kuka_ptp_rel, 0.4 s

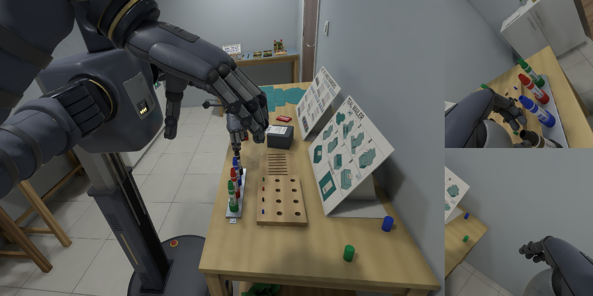R joints 102 84 -58 119 -89 98 -146, 410 -380 519, 0 0 -100, 100 0 0, 96, tips 15 -12 123, 21 106 124, 4 106 125, -13 107 122, -28 104 102. L joints 20 66 -44 126 81 -49 -35, 362 170 155, 4 -9 -99, -24 97 -10, 21, tips 14 -29 124, 23 -65 125, 6 -65 126, -10 -41 60, -22 -39 55. Torso joints 780. Base. Camera 475 -653 657, -17 84 -52, 98 12 -13

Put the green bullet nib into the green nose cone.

R: PTP_REL {A1 0.05, A2 0.01, A3 0.04, A4 0.06, A5 0.04, A6 0.06, A7 0.05}
L: PTP_REL {A1 5.99, A2 -2.80, A3 1.37, A4 0.34, A5 1.34, A6 -6.13, A7 4.10}
L: GRIP(21.3)
L: SET_ring({ring_x 0.1, ring_y 0.3, ring_z 3.9})
L: SET_little({little_x -0.3, little_y -0.2, little_z 2.5})
